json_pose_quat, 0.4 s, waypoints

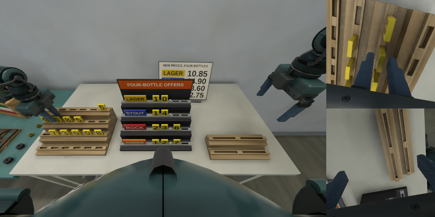R 387 -372 245, 1 -1 -100, -100 0 -1, 110. L 430 489 119, 1 0 -100, 100 0 1, 22. Base. Head 0 48. Camera 108 0 532, 67 0 -74, 0 -100 0
{"right": {"position": [0.387, -0.372, 0.245], "rotation": [0.001, 0.708, -0.706, 0.006], "gripper": 0.110}, "left": {"position": [0.430, 0.489, 0.119], "rotation": [0.003, 0.708, 0.707, 0.002], "gripper": 0.022}, "base": [0.000, 0.000, 0.000], "head": [0.000, 0.836]}

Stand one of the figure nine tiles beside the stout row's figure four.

{"left": {"position": [0.431, 0.489, 0.112], "gripper": 0.000}}
